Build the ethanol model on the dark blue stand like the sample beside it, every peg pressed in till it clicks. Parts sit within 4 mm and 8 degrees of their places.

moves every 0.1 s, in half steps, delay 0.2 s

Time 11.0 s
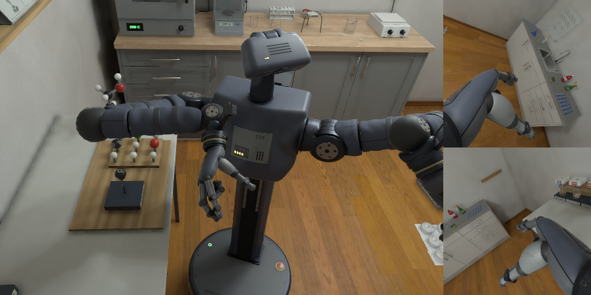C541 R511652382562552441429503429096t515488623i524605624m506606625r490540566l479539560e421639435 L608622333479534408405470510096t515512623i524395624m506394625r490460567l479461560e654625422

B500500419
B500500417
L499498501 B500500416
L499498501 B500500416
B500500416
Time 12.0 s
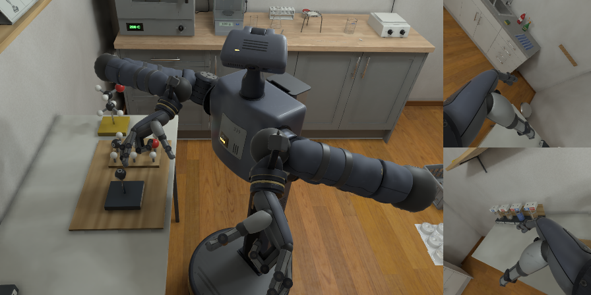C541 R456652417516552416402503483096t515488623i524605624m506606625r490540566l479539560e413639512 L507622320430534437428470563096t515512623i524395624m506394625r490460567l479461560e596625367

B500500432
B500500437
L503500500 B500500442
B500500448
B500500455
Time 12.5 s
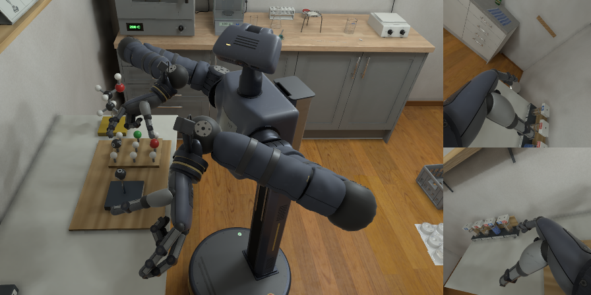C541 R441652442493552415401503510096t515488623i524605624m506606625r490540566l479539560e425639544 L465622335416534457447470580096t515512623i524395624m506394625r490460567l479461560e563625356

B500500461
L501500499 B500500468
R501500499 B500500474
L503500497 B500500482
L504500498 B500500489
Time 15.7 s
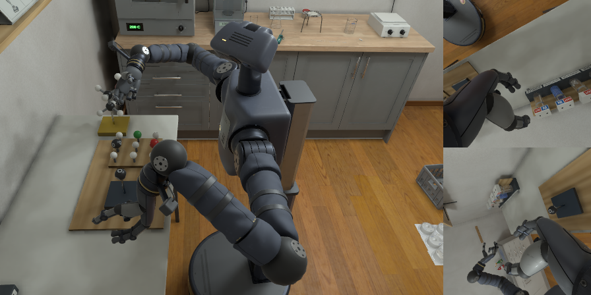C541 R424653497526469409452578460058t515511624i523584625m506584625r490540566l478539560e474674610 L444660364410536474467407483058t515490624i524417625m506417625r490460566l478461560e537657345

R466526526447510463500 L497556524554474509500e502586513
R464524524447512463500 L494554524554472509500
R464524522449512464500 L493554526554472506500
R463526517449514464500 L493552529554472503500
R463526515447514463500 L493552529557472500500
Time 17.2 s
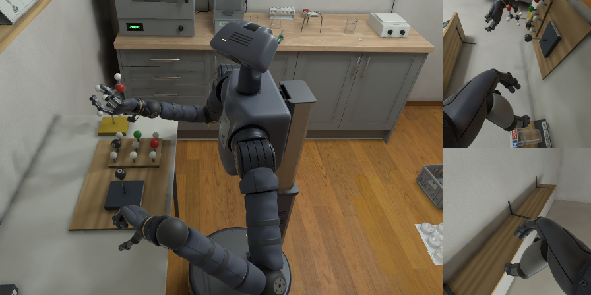C541 R394672520422439513484499401059t515510624i523584625m506584625r490540566l478539560e498735575 L439701391432574496534526409058t515490624i524417625m506417625r490460566l478461560e540719368

R510524525467482444500e511508488 L488528543557476487500
R515524525470480443500 L489528542558474490500
R520524526469480445500 L491526540552474493500
R523522526469480445500 L493524537545476495500
R527522524468480446500 L494518527534482495500
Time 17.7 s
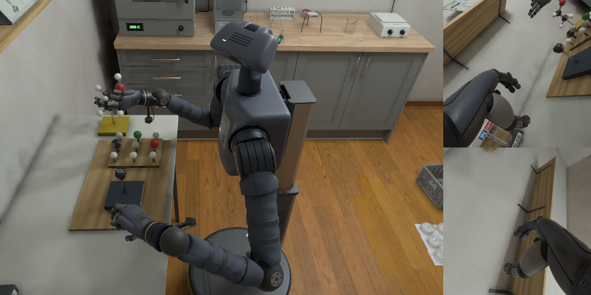C541 R395680525402485511492478403059t515510624i523584625m506584625r490540566l478539560e501737573 L436708403438576520554560441058t515490624i524417625m506417625r490460566l478461560e542730381

R530522524466480448500e510480536 L497512516522488496500
R531522523465482449500 L499506507511494499500
R531524520463486448500 L500502503
R529524521461490448500
R528524523459492450500
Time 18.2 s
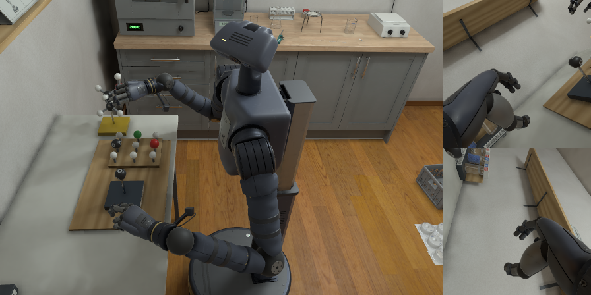C541 R403688531407535489492452413059t515510624i523584625m506584625r490540566l478539560e503731583 L435712409437571532563571468058t515490624i524417625m506417625r490460566l478461560e545737395

R527524521458496451500
R527524521458500451500
R525522520461504454500
R523520516467506459500e522508490
R516516512476506470500e517508491
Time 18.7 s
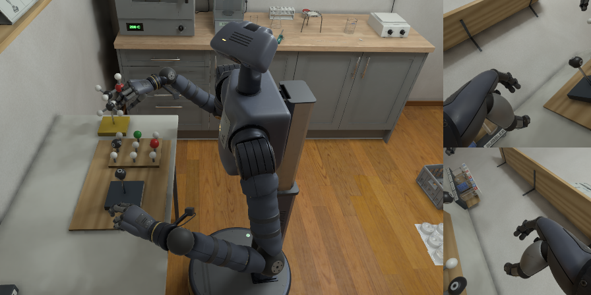C541 R411696536433565464469431435059t515510624i523584625m506584625r490540566l478539560e509730586 L435712410437571532563571468058t515490624i524417625m506417625r490460566l478461560e545737395

R509512508483504480500
R504506504491502489500
hold
hold
hold
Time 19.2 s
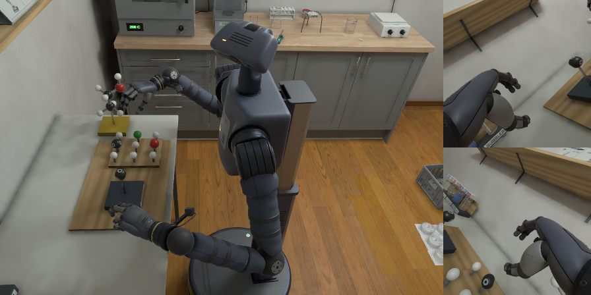C541 R416700539449571451448429451059t515510624i523584625m506584625r490540566l478539560e513731584 L435712410437571532563571468058t515490624i524417625m506417625r490460566l478461560e545737395

R494512489501502501500 Lt500494500i500505500m501505500
R486530479501506499500
R476552464503510497500 Li500505500m500505500
R469572451504514496500 Lt500496500i500505500m500505500
R463586440505516494500 Lt500496500i500505500m500505500
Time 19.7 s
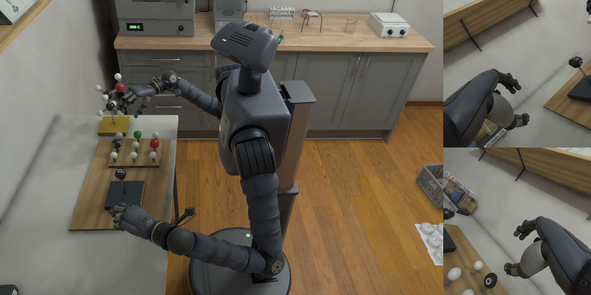C541 R414704536448572454446430452059t515510624i523584625m506584625r490540566l478539560e513733583 L435712410437571532563571468050t515485624i524421625m507421625r490460566l478461560e545737395

R460592437505516494500e500536422 Li500505500m500505500
R463590442504514496500e500532419 Lt500496500i500505500m500505500
R468582452504512496500 Lt500496500i500505500m500505500
R476564470 Lt500496500i500505500m500505500
R482544487 Lt500496500i500505500m500505500
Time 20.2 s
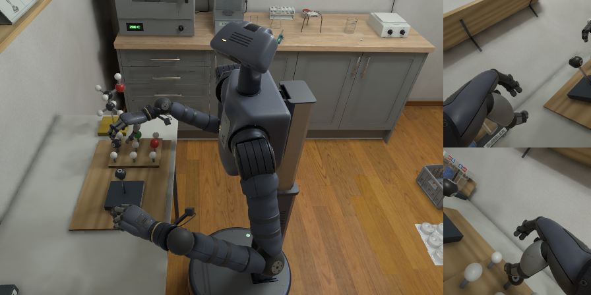C541 R404728521446576464437435458059t515510624i523584625m506584625r490540566l478539560e514741566 L435712409437571532563571468037t515480624i524428625m506428625r490460566l478461560e545737395

R491524498 Lt500496500i500505500m500505500
Lt500496500i500505500m500505500
Lt500496500i500505500m500505500
Lt500496500i500505500m500505500
Lt500495500i500505500m500505500
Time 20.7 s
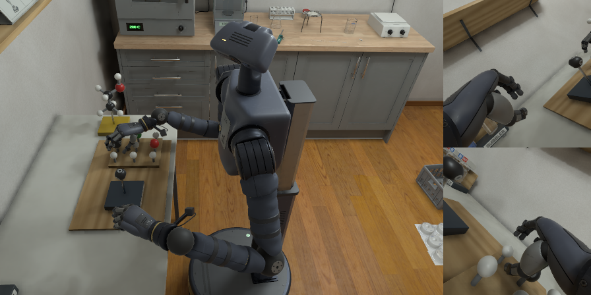C541 R401736518446577465436436458059t515510624i523584625m506584625r490540566l478539560e514742561 L435712410437571532563571468024t515475624i524436625m506436625r490460566l478461560e545737395

R500500500 Lt499495500i500505500m500505500
Lt499495500i500505500m500505500
Lt500495500i500505500m500505500
Lt500495500i500505500m500506500
Lt500495500i500505500m500505500
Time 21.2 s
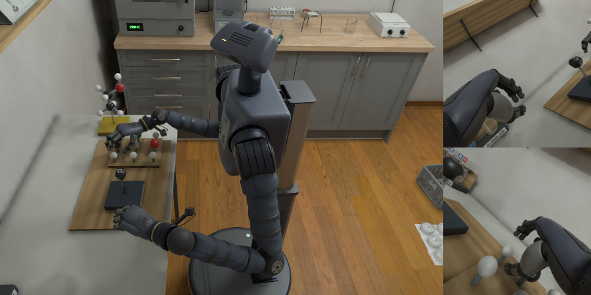C541 R401736518446577465436436458059t515510624i523584625m506584625r490540566l478539560e514742561 L435712410437571532563571468009t515468624i524443626m506444626r490460566l478461560e545737395

Lt500495500i500504500
R497504500t500507500i500494500m500494500 L496502502500502500500t500495500
R490516493t500513500i500488500m500488500 L488506508500508500500t500495500
R484522488i500488500m500488500 L475512515500518500500t500498499i500502499m500502499
R487518491t500511500i500488500m500488500 L459520525500528500500t500494497i499504498m500504498r500500498l501500498
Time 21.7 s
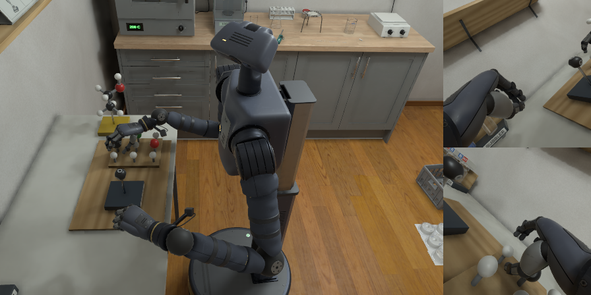C541 R400738517446577465436436458048t515515624i523578625m506579625r490540566l478539560e513742560 L434713410437571533562571467000t515460625i524449626m506449626r490460566l478461560e544737394

R493512496t500510500i500488500m500488500 L444528533500536500500t501490496i498505498m499505497r500500497l501500497
Rt500509500i500490500m500490500 L433532542501544501500t501494498i499503499m499503498r500500497
Rt500505500i500494500m500495500 L427536548501548501500t500497500i500501500m500501500r500500497l501500497e386492494
R500500500t500502499i500498499m500500499 L429542552501548501500m500501500r500500497e383490510
Rt501506497i499496498m500498498r500500498l501500499 L431548556503546503500l500499498e386488521
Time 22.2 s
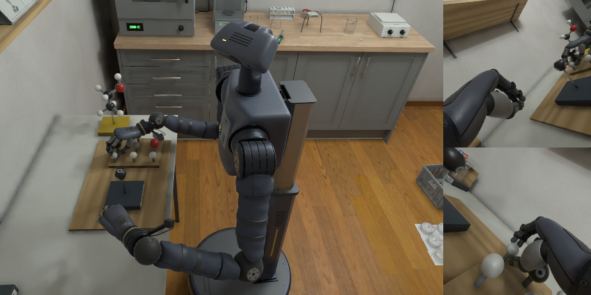C541 R398740516446577465436436458023t515527625i524565626m506564626r490540566l478539560e512743560 L421720419450570551549571450000t515459624i523450625m506450625r490460564l479461557e528736389

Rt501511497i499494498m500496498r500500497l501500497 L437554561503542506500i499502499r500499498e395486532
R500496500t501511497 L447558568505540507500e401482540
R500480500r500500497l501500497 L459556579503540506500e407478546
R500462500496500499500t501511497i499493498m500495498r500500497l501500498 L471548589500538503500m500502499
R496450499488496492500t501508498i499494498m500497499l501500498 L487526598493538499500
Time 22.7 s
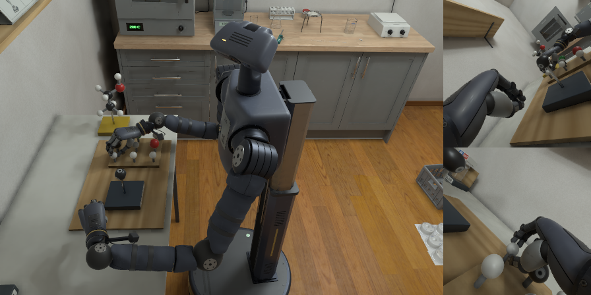C541 R398739516446577465436436458021t515528624i524565626m506564625r490540563l479539557e512743559 L404735439476566571518575436000t515459624i523450625m506450625r490459560l479460555e493731398

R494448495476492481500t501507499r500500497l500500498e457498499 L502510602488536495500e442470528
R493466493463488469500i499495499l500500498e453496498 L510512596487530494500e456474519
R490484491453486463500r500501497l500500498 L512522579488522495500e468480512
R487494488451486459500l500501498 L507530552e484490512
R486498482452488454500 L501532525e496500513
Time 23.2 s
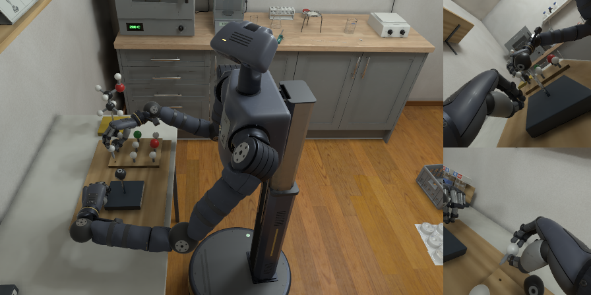C541 R397729513466573441426441469022t515527624i524565626m506563625r490540559l479539553e501742559 L404741465500572569500569428000t515459624i523450625m506450625r490459560l479460555e478724405

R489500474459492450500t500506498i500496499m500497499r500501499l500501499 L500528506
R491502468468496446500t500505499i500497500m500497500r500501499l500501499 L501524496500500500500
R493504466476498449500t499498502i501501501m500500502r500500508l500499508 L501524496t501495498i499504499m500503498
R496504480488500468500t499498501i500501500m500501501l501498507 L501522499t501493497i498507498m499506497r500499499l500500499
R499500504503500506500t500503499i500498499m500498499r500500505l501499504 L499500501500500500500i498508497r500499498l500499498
